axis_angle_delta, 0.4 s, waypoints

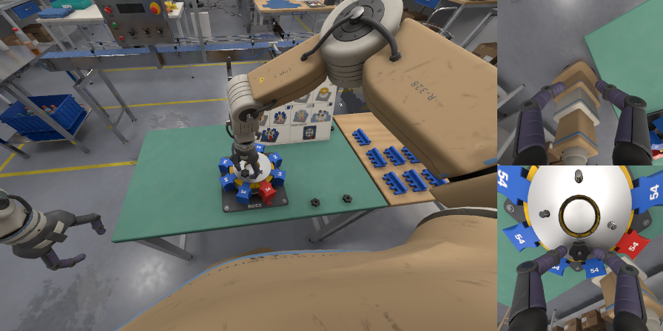R 407 -108 114, 0 0 -100, -80 -60 0, 40, tips 0 -29 146, 0 28 146. L 289 347 152, 0 0 -100, 83 -56 0, 47, tips 0 32 146, 0 -32 146. Base. Head -17 54. Camera 87 -20 621, 55 -17 -81, -30 -95 0

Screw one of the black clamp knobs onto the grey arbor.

right position: 0.0 0.0 0.0; rotation: 0.01 0.00 1.00 35.7; gripper: 2.7; thumb: 0.0 0.9 -0.2; index: 0.0 -1.2 -0.4
left position: 0.0 0.0 0.0; gripper: 4.8; thumb: 0.0 0.0 0.0
head: 0.1 0.0
